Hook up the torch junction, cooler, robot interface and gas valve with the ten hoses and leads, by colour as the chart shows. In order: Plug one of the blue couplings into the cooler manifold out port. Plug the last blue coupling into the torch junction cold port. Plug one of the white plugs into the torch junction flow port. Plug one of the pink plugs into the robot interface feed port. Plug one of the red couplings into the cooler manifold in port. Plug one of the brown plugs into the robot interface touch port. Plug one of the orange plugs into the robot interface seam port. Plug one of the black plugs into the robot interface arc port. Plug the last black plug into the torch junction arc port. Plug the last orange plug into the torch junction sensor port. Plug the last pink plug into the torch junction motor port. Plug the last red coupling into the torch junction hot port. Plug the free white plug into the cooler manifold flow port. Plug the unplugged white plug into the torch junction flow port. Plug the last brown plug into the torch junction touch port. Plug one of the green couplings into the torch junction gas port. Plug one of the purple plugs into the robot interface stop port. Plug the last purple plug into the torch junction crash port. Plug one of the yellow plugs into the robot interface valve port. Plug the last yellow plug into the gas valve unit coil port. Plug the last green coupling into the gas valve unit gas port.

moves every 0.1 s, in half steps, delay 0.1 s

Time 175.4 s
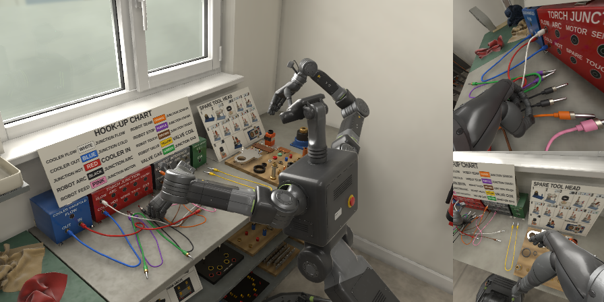C529 R566668646485579440430534563096t515488623i521606624m504606625r487607622l472604602e652670654 L437750560483597515567500574000t518460607i519448609m507455563r490457556l478458551e468674500

L502498500
hold
hold
hold
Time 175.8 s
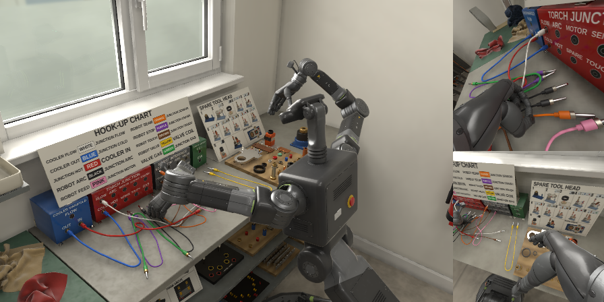C529 R566668646485579440430534563096t515488623i521606624m504606625r487607622l472604602e652671654 L437750561483597515567500574000t518460607i519448609m507455563r490457556l478458551e468674499

hold
Lt503478483i505521482m500500501r500501501l500500501
Lt501491493i502507492m500501506r500500503l501502503
Lt500505499i499493498m499501509r500501506l501503505
Lt500509501i499489499m500501506r500502506l500502504
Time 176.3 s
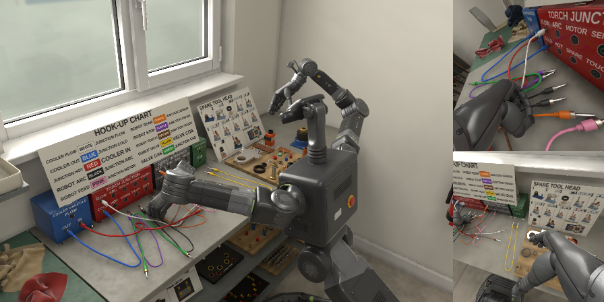C529 R566668646485579440430534563096t515488623i521606624m504606625r487607622l472604602e652671654 L437750561483597515567500574000t518461607i519448609m507456564r490458557l478459552e468674499

Lt499511502i498488500r500501504l500501503
Lt500507501i499493501m500500502
Lt500502499i500498500r500500502l501500502
Li500501500m500500504r500500502
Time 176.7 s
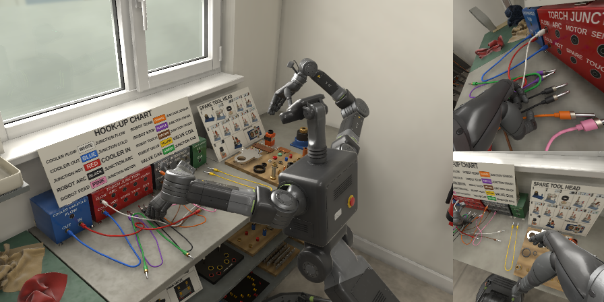C529 R566668646485579440430534563096t515488623i521606624m504606625r487607622l472604602e652671654 L437750561483597515567500574009t518470607i518436607m507457571r490459563l478461557e468674499

Lm500500502r500500502l501500502
Lr500500502l500500502
Lr500501501
Lr500501501
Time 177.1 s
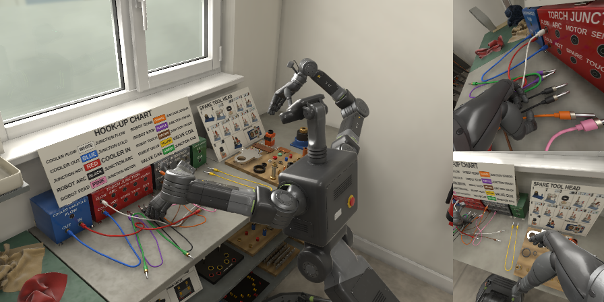C529 R566668646485579440430534563096t515488623i521606624m504606625r487607622l472604602e652671654 L437750561483597515567500574008t518470606i518436607m506457574r490459566l479461559e468674499

L500496498497500497500
L496492501494500493500
L490490509494500493500
L483494514
L481502515
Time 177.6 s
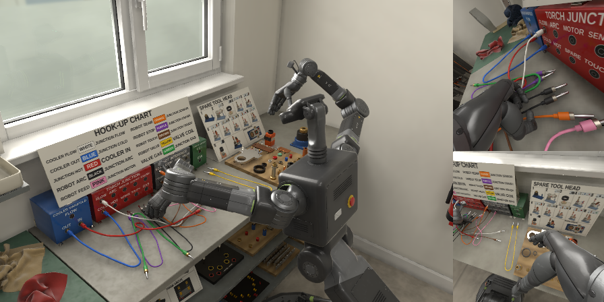C529 R566668646485579440430534563096t515488623i521606624m504606625r487607622l472604602e652671654 L437749561486598513567500574008t518470606i518436607m506457574r490460566l478461560e468674501

L484508512502500501500
L491512506505500505500
L496514501506500507500
L500510498
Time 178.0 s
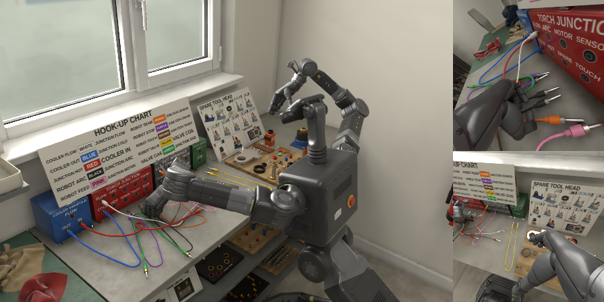C529 R566668646485579440430534563096t515488623i521606624m504606625r487607622l472604602e652671654 L433750564486598513567499574008t518470606i518436607m506457574r490460566l478461560e468675504

hold
L501502498
Li500501501
Lt500499501
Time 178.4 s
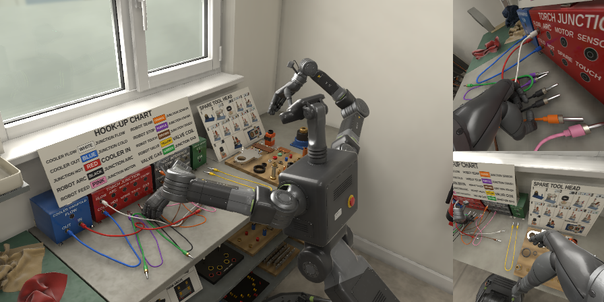C529 R566668646485579440430534563096t515488623i521606624m504606625r487607622l472604602e652671654 L433751564484598515567500574008t518470606i518437607m506457574r490460566l478461560e468676504

hold
hold
Lt499500500
hold
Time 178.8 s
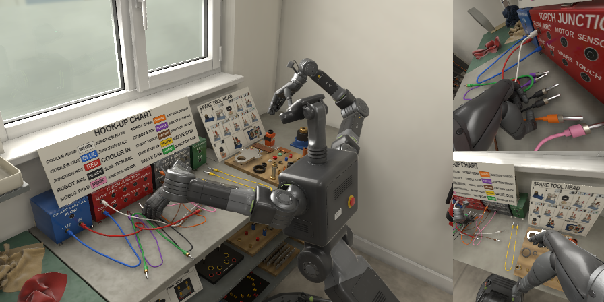C529 R566668646485579440430534563096t515488623i521606624m504606625r487607622l472604602e652671654 L433751564484598515567500574007t518469607i518437608m506457574r490460566l478461560e468676504

hold
hold
hold
hold
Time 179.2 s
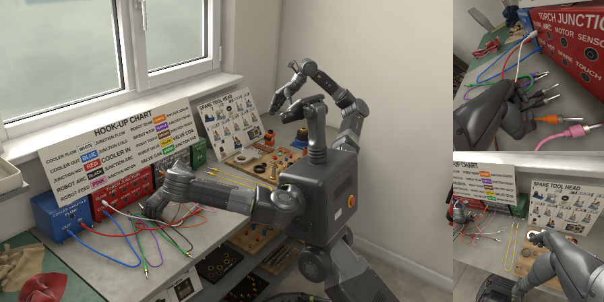C529 R566668646485579440430534563096t515488623i521606624m504606625r487607622l472604602e652671654 L433751564483598515567500574007t517469607i518437608m506457574r490460566l478461560e468676504

L498496500497500495500
L497492503491500490500
L494492508t500500499
L491494513
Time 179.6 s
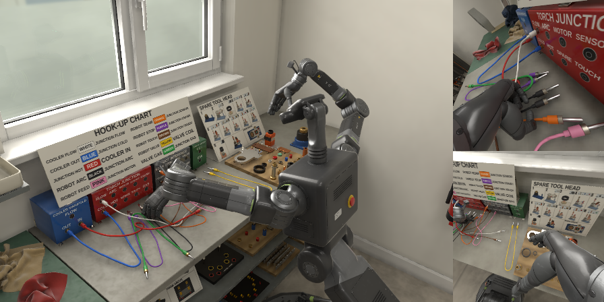C529 R566668646485579440430534563096t515488623i521606624m504606625r487607622l472604602e652671654 L433751564487598512567500574007t517469607i518437608m506457574r490460566l478461560e468676505

L492498510503500503500t501500500
L495500505508500508500i500500499
L498500500508502508500
L500500498505500505500
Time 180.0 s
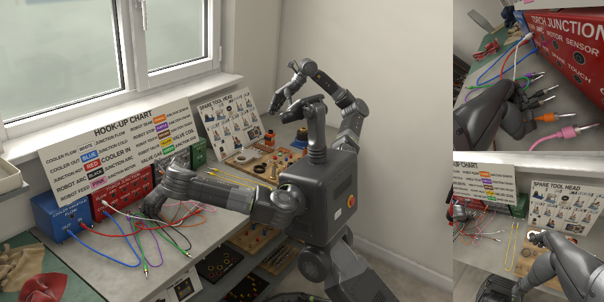C529 R566668646485579440430534563096t515488623i521606624m504606625r487607622l472604602e652671654 L431750567486598513567500574007t518469606i518437608m506457574r490460566l478461560e468676507

hold
hold
hold
Li500499501
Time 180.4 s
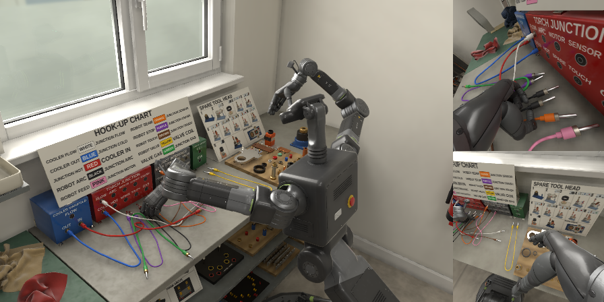C529 R566668646485579440430534563096t515488623i521606624m504606625r487607622l472604602e652671654 L431751567483597515567500574007t518469606i518437607m506457574r490460566l478461560e468676506

hold
hold
hold
hold
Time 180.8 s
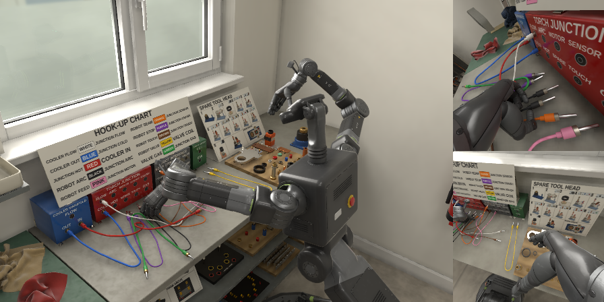C529 R566668646485579440430534563096t515488623i521606624m504606625r487607622l472604602e652671654 L431751567484598515567500574007t518469606i518436608m506457574r490460566l478461560e468676506

L500498500500508500500t499496500i500505500
L500498500500516500500t500495500
Li501506500
L500498498i501506500
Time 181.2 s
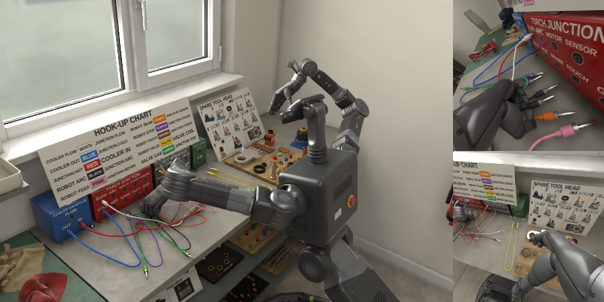C529 R566668646485579440430534563096t515488623i521606624m504606625r487607622l472604602e652671654 L431751567484598516570500571003t517466606i518440608m506457574r490460566l478461560e468676505

Li501506500
Lt500499500i501506500
Lt500498500i501506499
Lt500497498i501505497
